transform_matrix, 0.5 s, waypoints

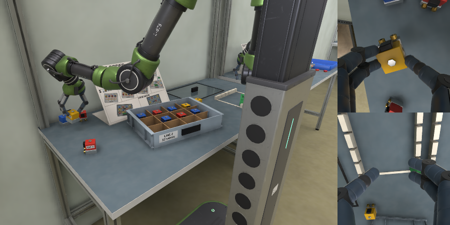R 287 -512 152, 0 0 -100, -100 0 0, 44, tips 0 -31 146, 12 30 147, -12 30 147. L 588 414 109, 20 11 -97, -16 -98 -15, 35, tips 0 24 145, 12 -30 146, -12 -25 146. Base. Camera -367 733 512, 66 -63 -41, -69 -73 1
right matrix: 0.000 -1.000 -0.003 0.287 -1.000 0.001 -0.001 -0.512 0.001 0.003 -1.000 0.152; gripper: 0.044; thumb: 0.000 -0.031 0.146; index: 0.012 0.030 0.147; middle: -0.012 0.030 0.147
left matrix: 0.967 -0.156 0.203 0.588 -0.182 -0.977 0.114 0.414 0.180 -0.147 -0.973 0.109; gripper: 0.035; thumb: 0.000 0.024 0.145; index: 0.012 -0.030 0.146; middle: -0.012 -0.025 0.146
base: 0.000 0.000 0.000

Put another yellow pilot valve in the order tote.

right matrix: 0.000 -1.000 -0.002 0.287 -1.000 0.000 0.000 -0.512 0.000 0.002 -1.000 0.152; gripper: 0.043; thumb: 0.000 -0.030 0.146; middle: -0.012 0.029 0.147
left matrix: 0.413 -0.755 0.509 0.609 -0.910 -0.366 0.196 0.391 0.039 -0.544 -0.838 0.120; gripper: 0.020; thumb: 0.000 0.011 0.140; index: 0.012 -0.018 0.143; middle: -0.012 -0.011 0.142
